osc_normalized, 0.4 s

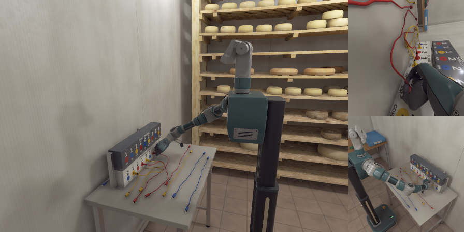R 621 -345 30, 68 -5 -73, 7 100 1, 0, tips 19 38 104, 19 53 106, 7 44 66, -9 40 59, -21 40 53. Base. Camera 120 1009 733, 24 -93 -27, -97 -25 -2

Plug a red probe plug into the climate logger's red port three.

[0.021, -0.006, 0.007, 0.000, 0.000, 0.000, 1.00, -0.006, -0.008, 0.007, -0.005, 0.006, -0.001, 0.000, 0.007, -0.011, -0.005, 0.016, -0.011, -0.002, 0.004, -0.007, 0.000, 0.000, 0.000]
